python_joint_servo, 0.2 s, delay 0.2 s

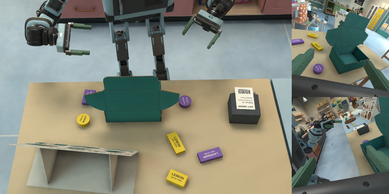R joints 2 31 30 124 -61 89 -44, 306 -277 273, 20 97 -15, 95 -23 -21, 110. L joints 3 23 6 141 -115 57 -20, 386 167 252, 66 -72 -21, -72 -69 13, 110. Torso joints 492. Base. Camera 1438 -279 1427, -56 12 -82, 23 97 -1
right.servo_j([0.042, 0.539, 0.532, 2.166, -1.070, 1.556, -0.771])
right.gripper.move(0.110)
left.servo_j([0.057, 0.402, 0.096, 2.459, -2.000, 1.000, -0.349])
left.gripper.move(0.110)
torso.move(0.492)
base.move(0.000, 0.000, 0.000)

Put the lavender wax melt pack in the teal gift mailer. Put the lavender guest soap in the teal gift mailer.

right.servo_j([0.043, 0.539, 0.530, 2.165, -1.070, 1.556, -0.772])
base.move(0.002, 0.020, -0.240)
